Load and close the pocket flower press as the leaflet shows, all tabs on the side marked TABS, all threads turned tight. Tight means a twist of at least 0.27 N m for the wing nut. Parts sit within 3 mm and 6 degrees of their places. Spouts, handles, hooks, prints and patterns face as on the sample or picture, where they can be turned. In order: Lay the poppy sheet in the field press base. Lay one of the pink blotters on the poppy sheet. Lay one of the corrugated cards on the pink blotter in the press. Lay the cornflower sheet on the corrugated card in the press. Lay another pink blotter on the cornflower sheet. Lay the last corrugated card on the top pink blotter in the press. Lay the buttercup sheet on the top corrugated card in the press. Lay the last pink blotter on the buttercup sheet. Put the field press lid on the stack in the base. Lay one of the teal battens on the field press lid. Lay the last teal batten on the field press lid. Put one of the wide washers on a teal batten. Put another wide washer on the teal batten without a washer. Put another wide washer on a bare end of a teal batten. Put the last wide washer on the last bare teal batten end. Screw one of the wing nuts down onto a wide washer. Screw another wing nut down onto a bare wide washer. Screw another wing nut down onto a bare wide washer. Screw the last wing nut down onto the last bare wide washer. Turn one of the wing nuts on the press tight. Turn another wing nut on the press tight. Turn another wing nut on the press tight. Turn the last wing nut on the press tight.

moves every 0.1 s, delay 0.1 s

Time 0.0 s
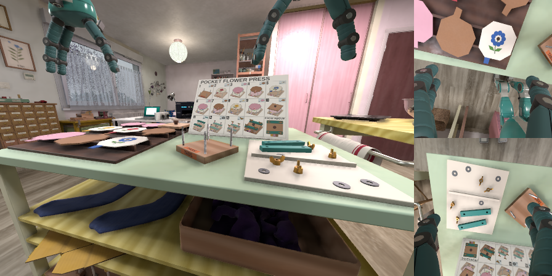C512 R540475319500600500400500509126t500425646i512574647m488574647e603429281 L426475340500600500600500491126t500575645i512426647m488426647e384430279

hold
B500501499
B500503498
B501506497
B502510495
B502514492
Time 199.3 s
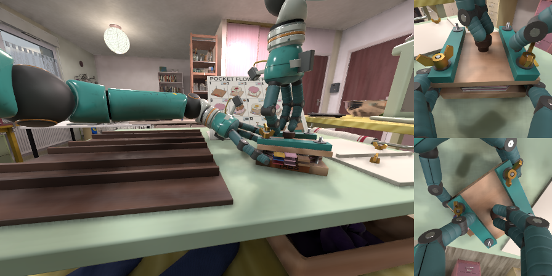C513 R540510319512599508582486555025t500481644i512523646m488523647e599444282 L536524327581542460453507412117t500568646i512434646m488435648e429496304

Rt500495501
Rt500494501
R500499498500499500500t500493501
R504489499500496500500t500492501
R511479502499490500500t500501501i500496500m500495500e508488490
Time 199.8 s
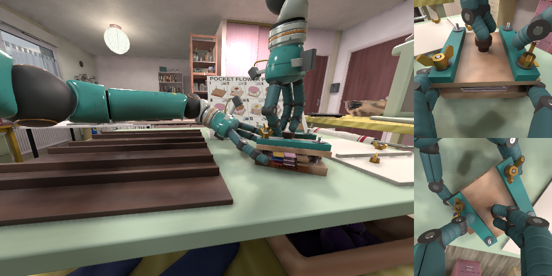C513 R540509319512599508582486556027t500479645i512523646m488523647e599444282 L536524327581542460453506412117t500568646i512434646m488435648e429496304

R528483506498476500500t500504500
R543494510498463501500i500495500m500495500
R550500511497457501500t500505500i500495500m500496500
R551500512498456501500t500503499i500498499m500497499
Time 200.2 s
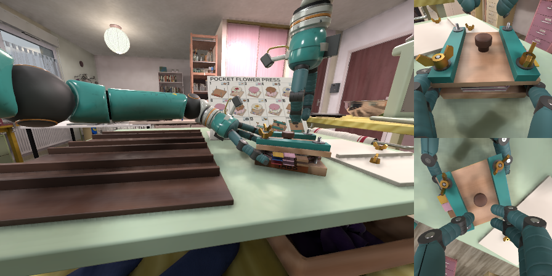C513 R548503320509599509564487575024t500479645i512520646m488519647e609443274 L536524328581542460453506412117t500568646i512434646m488435648e430496304

R549500512498457500500t500501500i500499500m500499500
R549500511498457500500t500505499i500497499m500496499e518504479
R549500512497457500500t500513495i500490497m500489496e514502482
R550500512498456499500t500502500i500499500m500498500
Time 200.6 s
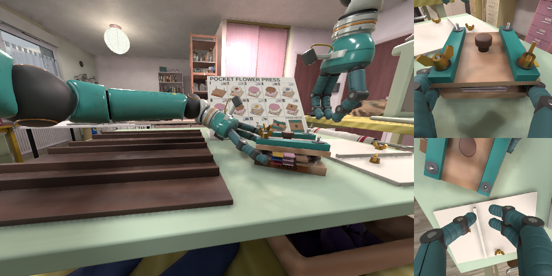C513 R573503326501600509497491600017t500482645i512516646m488516646e620447263 L536524328581542460453506412117t500568646i512434646m488435648e429496304

R551501512498456498500t500497501i500502501m500503501
R550500512498456498500t500494503
R549500512498456498500
R548501512499456497500
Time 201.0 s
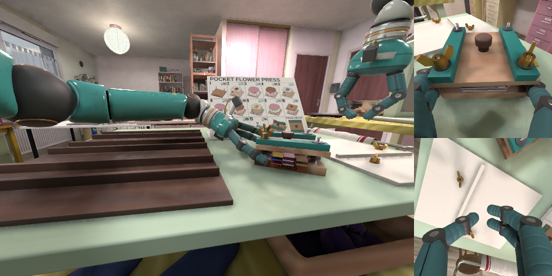C513 R595503330497600504437495577013t500484645i512515646m488514646e624449259 L536524328581542460453506412117t500568646i512434646m488435648e429496304

R546504511499458497500e498503504
R538518509499466498500
R528531507499475498500
R515534504499486499500
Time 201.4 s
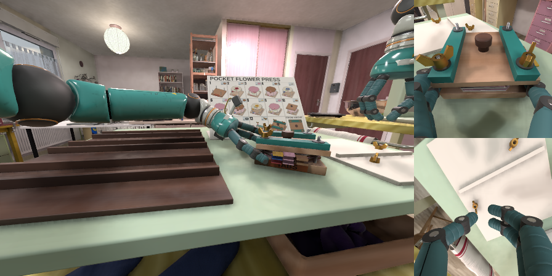C513 R617506342498600501404498527015t500484645i512515646m488515646e626452268 L538524334582542461455506411117t500568646i512434646m488435648e432497308

R504528501
R500515500
R500505500
hold
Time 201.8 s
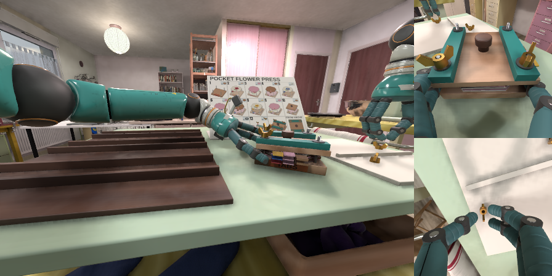C513 R621518343499600500401499514015t500484645i512515646m488515646e626456269 L538524334582542461455506411117t500568646i512434646m488435648e432497308

hold
R501505501501500499500
R502510502
R501512502500500499500
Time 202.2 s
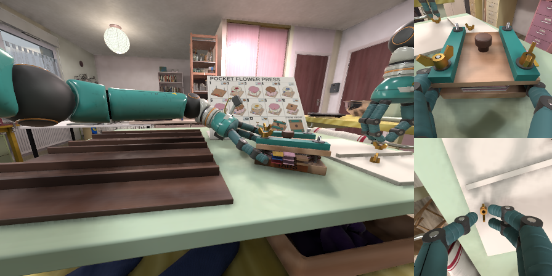C513 R621520343500600501401500515015t500484645i512515646m488515646e627457269 L538524334582542461455506411117t500568646i512434646m488435648e432497308

R500511501
R500509500
R500506500
hold
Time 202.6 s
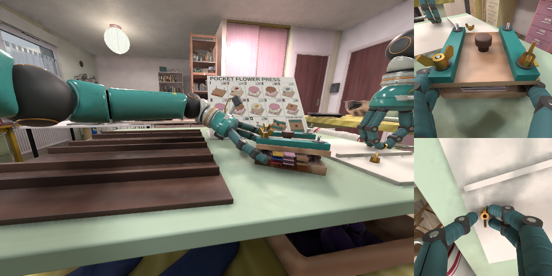C513 R621524343501600500401501515015t500484645i512515646m488515646e627459269 L538524334582542461455506411117t500568646i512434646m488435648e432497308

R500501500
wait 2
R500501500
hold
R500502500t500499500
hold
Rt500504500i500496500m500496500
hold
Rm500496500
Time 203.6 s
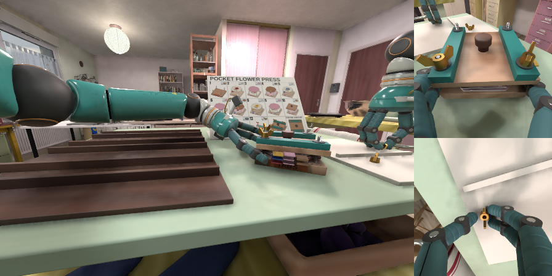C513 R621524343501600501401501515013t500485645i512514646m488514646e627459269 L538524334582542462455506411117t500568646i512434646m488435648e432497308

R500501501t500505500i500496500m500495500
Ri500496500 Lt500467503i500511502m500535502
Rt500499500i500496500m500498500
Rt500502499i500499499m500498499
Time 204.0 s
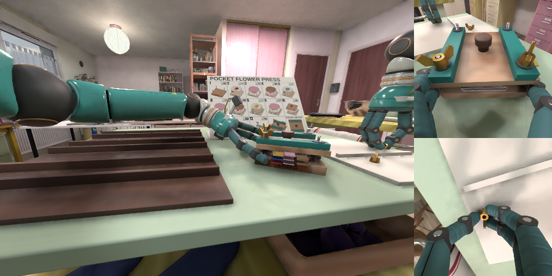C513 R621524344501600501401501515006t500487646i512511647m488511647e627459269 L538524334582542461455506411117t500568646i512434646m488435648e432497308

R500502500t500506497i500497498m500496498
Rt500508497m500496498
hold
Ri500497499 Lt500469503m500534502
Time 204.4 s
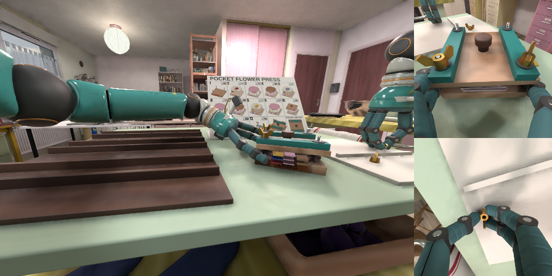C513 R621524343501600501401501515005t500488645i512510646m488510646e627459269 L538524334582542461455506411117t500568646i512434646m488435648e432497308

Ri500496499
hold
hold
R500489501
R500475501
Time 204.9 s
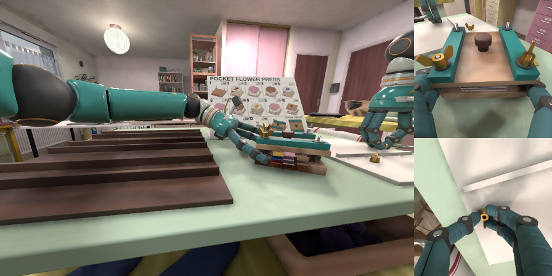C513 R621524343501600501401501515005t500488645i512510646m488510646e627459269 L538524334582542462455507411117t500568646i512434646m488435648e432497308

R500461501
R498455500500501500500
R485462499500506500500
R469475497500511500500e496487502
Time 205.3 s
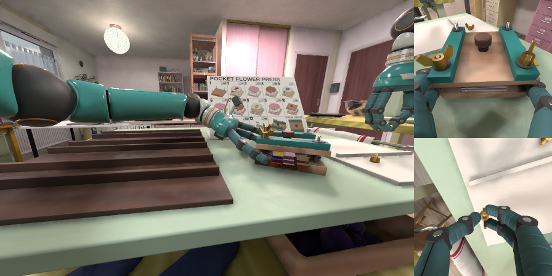C513 R621509344500600501401500515005t500489645i512511646m488511646e626454269 L538524334582542462455507411117t500568646i512433646m488435648e432497308

R458488496500515500500e496491503
R452496496499518500500e494495506
R450500496499519500500e493498508
R450501496500519501500e491496511
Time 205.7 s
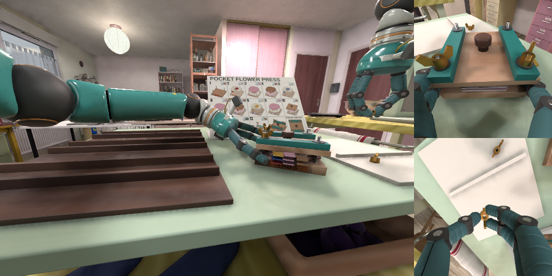C513 R604502342501600500407501536005t500489645i512511646m488511646e624450270 L538525334582542462455507411117t500568646i512433646m488435648e432497308

R451500496500518501500
R450500495500518500500
R451501495500519500500
R455503496500518501500
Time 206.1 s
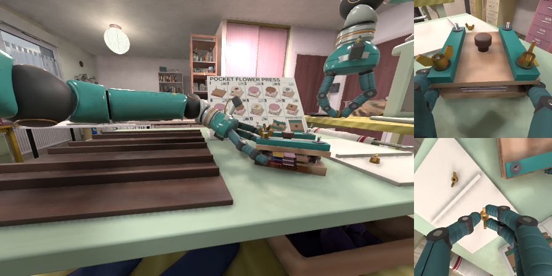C513 R580502333501600500421501562005t500489645i512511646m488511646e616449268 L536524328581542460453507412117t500568646i512433646m488435648e429496304

R467508497500513501500
R480512499500507501500
R492509499
R499503500500501500500
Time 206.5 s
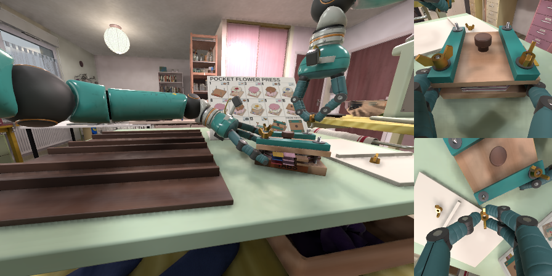C513 R565505332501600500435500576005t500489645i512511646m488511646e612450274 L536524328581542460453507412117t500568646i512433646m488435648e429496304

hold
hold
R496502495
R492504490
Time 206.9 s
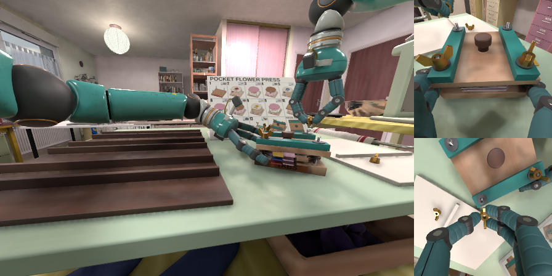C513 R565506332501600500436500577005t500489645i512511646m488511646e611450274 L536524328581542460453507412117t500568646i512433646m488435648e429496304

R493505491
R497505495
R499505498
R500506500e499500501
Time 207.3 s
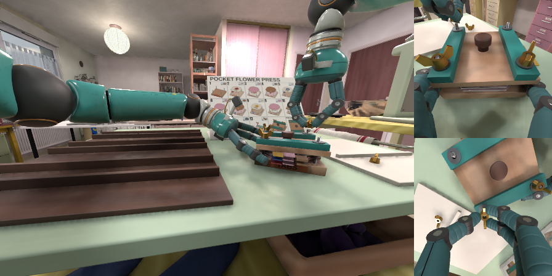C513 R562508328501600501436500576005t500489645i512511646m488511646e612451274 L536524328581542460453507412117t500568646i512433646m488435648e429496304

R500506500e500500500
R499504500
R500503500
hold
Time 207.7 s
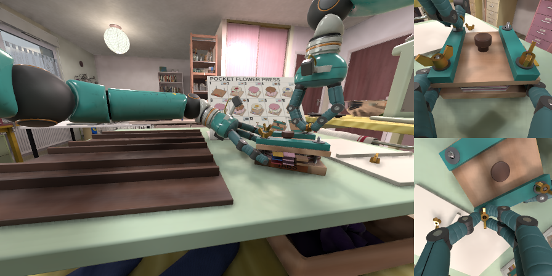C513 R562510328501600500436500577005t500489645i512511646m488511646e612451274 L536524328581542460453507412117t500568646i512433646m488435648e429496304

hold
R500500500499521500500
R500500500499543500500e499497500
R499501500500550500500t500505498i500496498m500494498
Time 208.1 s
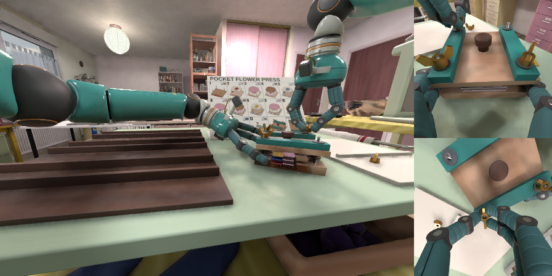C513 R562510328501600500446501584005t500489645i512510646m488511647e612451274 L536524328581542460453507412117t500568646i512433646m488435648e429496304

R499501500501547500500t500503499i500497499m500495499
R499500500501529501500t500501500i500499500m500498500
R499500500502513501500t500499500i500501500m500501500e502497497
R499500501503519500500t500498500i500503500m500502500
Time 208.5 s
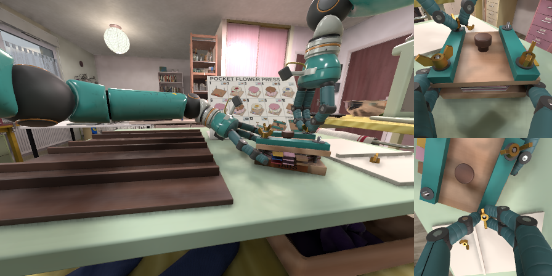C513 R563510334500600500504500600006t500488645i512510646m488512647e615450281 L538525334582542462455507411117t500569646i512433646m488435648e432497308

R499499502504533499500t500497499i500504500m500503499
R498499504504539498500t500496499i500505500m500504499e496494502
R498498507504540498500t500489499i500511500m500510499e492492505
R500498510504539497500t500489500m500511499
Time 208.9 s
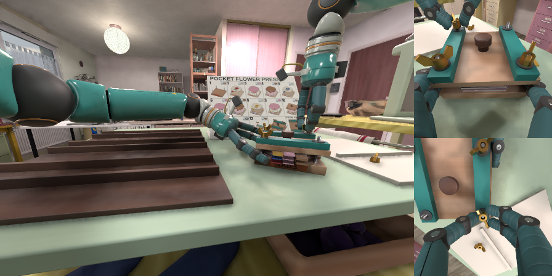C513 R563510335503600505545494589013t500485645i512513646m488515647e614448281 L538524334582542462455507411117t500568646i512433646m488435648e432497308

R503498513504535497500t500491500m500507500
R507498514503522498500t500495500m500502500
R511499513502508498500m500499501
R514500508
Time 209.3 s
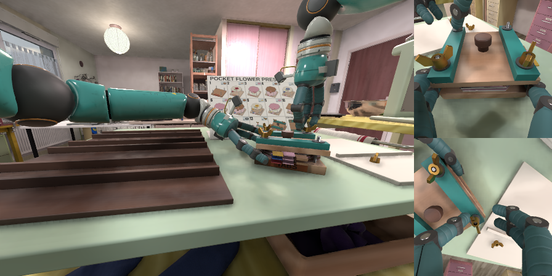C513 R564509340510599508581488558034t500472645i512522646m488524646e611447283 L538525334582542462455507411117t500568646i512433646m488435648e432497308

R515501503t500503500
R515501497t500504500
R514501491t500506501
R510501486t500505500
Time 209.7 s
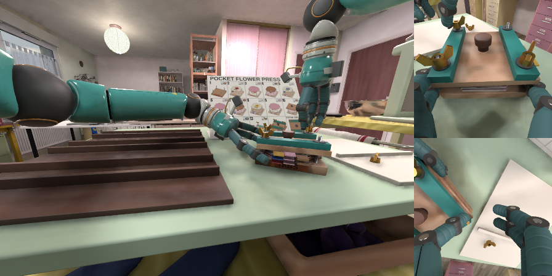C513 R570509342511599509581486556035t500471645i512523646m488523647e613447282 L538525333582542461455507411117t500568646i512433646m488435648e432497308

R505501483t500505500
R498501484
R492502486 Lt500470503i500510502m500533502
R487502490
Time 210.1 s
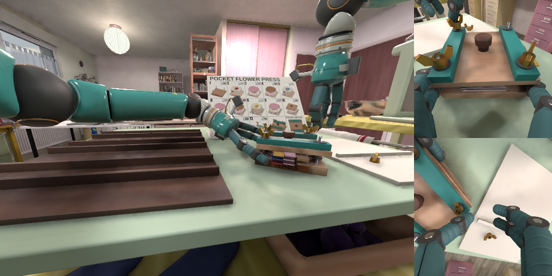C513 R572509336511599509581486556027t500479645i512523646m488523647e617447278 L538525333582542461454507411117t500569646i512433646m488435648e432497308

R484501496t500496501
R484500503t500495501e491496508 Lm500532503
R486500509t500495501
R491500513t500495501 Lt500471504m500531503
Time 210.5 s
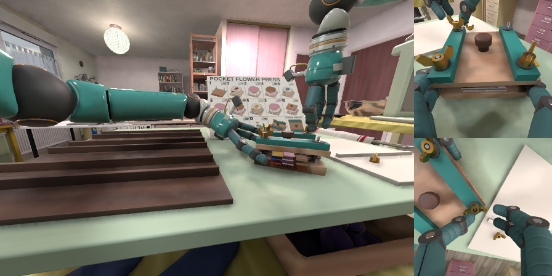C513 R566509334511599508581486557027t500479645i512523646m488523647e615446280 L538525334582542462455507411117t500569646i512434646m488435648e432497308

R497501515
R503501516t500498500
R508501514
R513500509 Lt500469504
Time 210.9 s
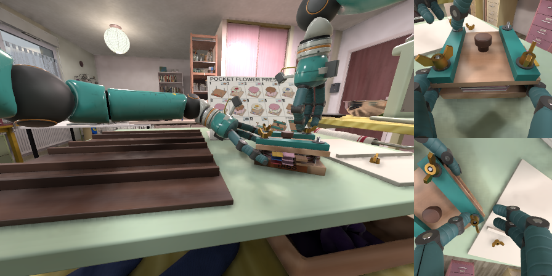C513 R563509334511599508582486555033t500473646i512523646m488523647e608447276 L536525328582542460454507412118t500569646i512434646m488435648e429496304

R516500504t500503500
R516500498t500504499
R514501492t500505499 Lt500469503i500511503m500533503
R510501486t500505499
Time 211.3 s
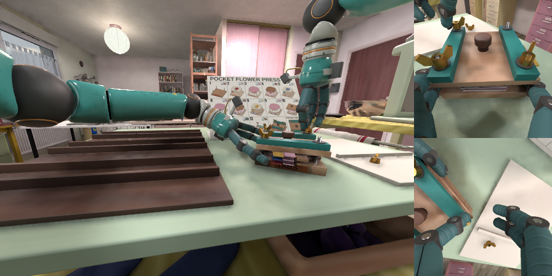C513 R568509336511599508582487555034t500472646i512523646m488523647e610448274 L536525327581542460453507412118t500568646i512433646m488435648e430496304

R505501483t500504499
R499501483 Lt500467503i500512503m500534503
R493502485
R488502490
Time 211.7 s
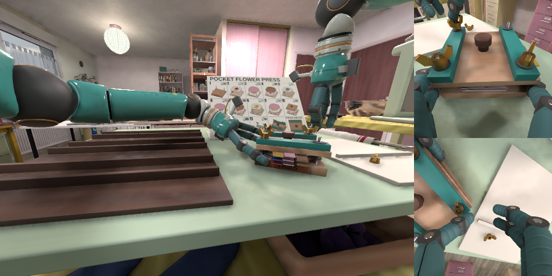C513 R570509330511599509582486555027t500479644i512523646m488523647e614447270 L536525327581542460453507412118t500568646i512433646m488435648e430496304

R485501496t500496501e493497506
R484500503e490497509
R486500508t500495502e488498511
R491500513 Lt500466503i500513503m500535503
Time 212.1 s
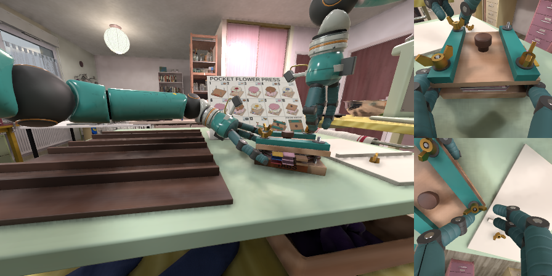C513 R566510334511599508581486557027t500479645i512523646m488523647e615447280 L538525334582542462455507411117t500568646i512433646m488435648e432497308

R496500516t500496501
R502501515
R508501514
R513500510
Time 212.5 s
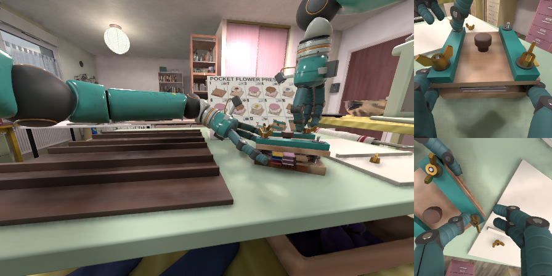C513 R564510340511599508581486557033t500473646i512523646m488523647e611447283 L538525334582542462455507411117t500568646i512433646m488435648e432497308

R515500505t500503500
R516500498t500504499
R515501492t500505499
R511501487t500505499
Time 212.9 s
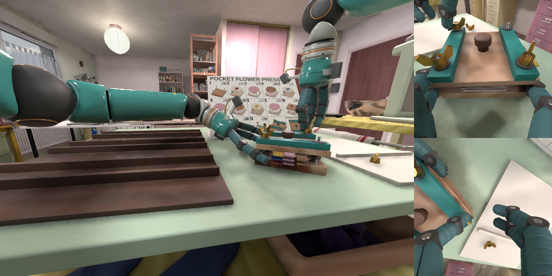C513 R570510342511599508581487557034t500472646i512523646m488523647e613448282 L538525334582542461455507411117t500568646i512433646m488434648e432497308

R505501484t500504499
R499501483t500503499
R494501485
R488501489t500498500
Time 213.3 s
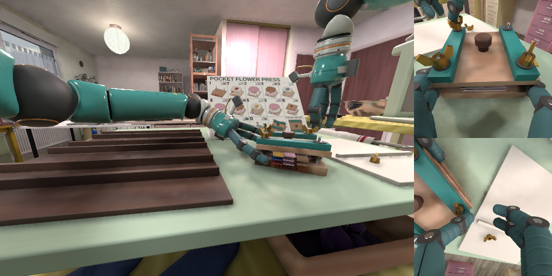C513 R572510337511599509581486557027t500479645i512523646m488523647e617447278 L538525333582542461454507411117t500568646i512433646m488435648e432497308

R485501494t500496501
R484501501t500495502
R486501508t500495502 Lt500467503m500535502
R490500513t500495502e488499511
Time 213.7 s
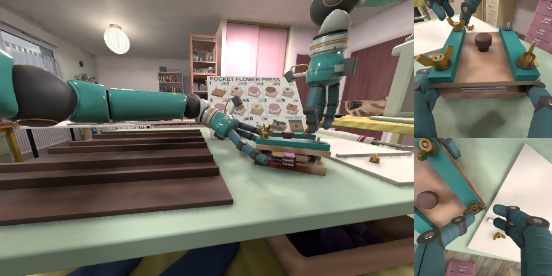C513 R566510334511599508581486557027t500479645i512523646m488523647e615447280 L538525334582542461455506411117t500568646i512434646m488435648e432497308

R495500516t500496501e489497509
R502500516
R508501514
R512501509t500501499
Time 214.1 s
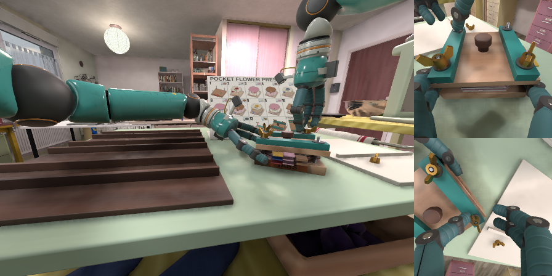C513 R562509334511599508582486555033t500473646i512523646m488523647e608447276 L536524328581542460454506412117t500568646i512434646m488435648e429496304

R515500505t500503499
R516500499t500504499
R516501493t500507499
R513501487t500507499
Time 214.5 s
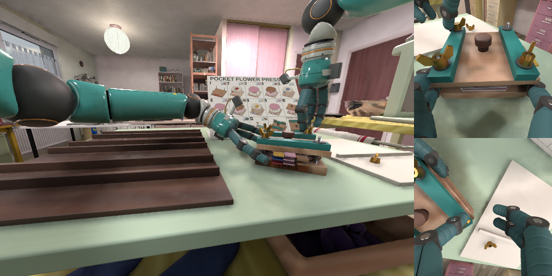C513 R567509336510599508582487555035t500471646i512523646m488523647e610447275 L536524327581542460453506412117t500568646i512433646m488435648e430496304

R508502483t500507498
R501501483t500506498
R497501484
R498501488t500501500
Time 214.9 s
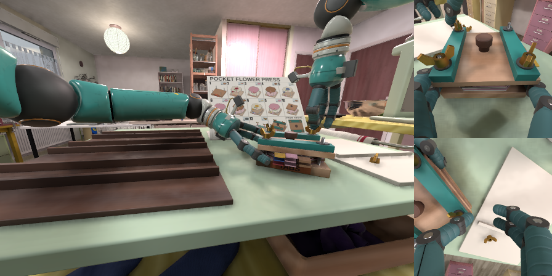C513 R570510331511599509583486555027t500478645i512523646m488523647e614447271 L537524326580542458451506413117t500569646i512434646m488436648e431496304

Rt500498501 Lt500467503i500510502m500532502
Rt500495502
Rt500494502
R501502497t500493502
